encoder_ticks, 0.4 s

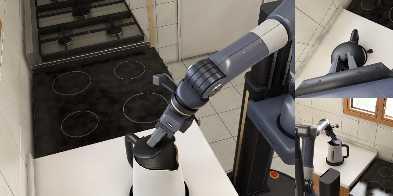R joints 71 27 70 -23 58 -114, 172 -561 266, -17 -52 -84, -79 58 -19, 23. Torso joints 533. Camera 771 -703 922, -75 17 -64, 28 96 -7
2860,2358,2845,1788,2702,748,23,533

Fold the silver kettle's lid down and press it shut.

2786,2386,2890,1588,2712,868,17,533
